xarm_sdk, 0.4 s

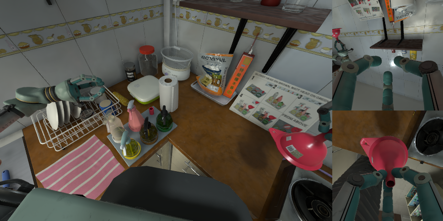R 337 -363 398, 0 0 -100, -73 -68 0, 10, tips 0 -9 146, 14 8 146, -11 7 146. L 470 355 348, 50 -87 0, 80 46 -38, 26, tips 0 22 146, 18 -11 147, -19 -10 146. Base. Head 10 49. Camera 101 14 670, 65 11 -75, 17 -99 0
right.set_servo_cartesian([337.2, -362.9, 398.1, -180.0, -0.1, -46.9])
right.set_gripper_position(57)
right.move_thumb(0.0, -9.3, 145.5)
right.move_index(14.1, 8.3, 145.9)
right.move_middle(-10.7, 6.7, 146.0)
left.set_servo_cartesian([469.9, 354.9, 348.2, -89.9, 67.7, -150.0])
left.set_gripper_position(158)
left.move_thumb(0.0, 21.5, 146.2)
left.move_index(18.0, -10.7, 146.5)
left.move_middle(-18.7, -10.2, 146.4)
base.move(0.0, 0.0, 0.0)
head.move(9.9, 48.7)

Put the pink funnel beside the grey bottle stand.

right.set_servo_cartesian([349.3, -330.8, 396.6, -171.9, 8.4, -46.3])
right.set_gripper_position(0)
right.move_thumb(1.0, -2.4, 141.5)
right.move_index(-8.9, -0.7, 130.9)
right.move_middle(10.3, 2.7, 135.0)
left.set_servo_cartesian([464.8, 314.2, 352.3, -89.7, 67.7, -149.8])
left.set_gripper_position(570)
left.move_thumb(0.0, 58.4, 146.4)
left.move_index(50.5, -29.3, 146.7)
left.move_middle(-50.9, -29.5, 146.6)
head.move(9.7, 48.7)
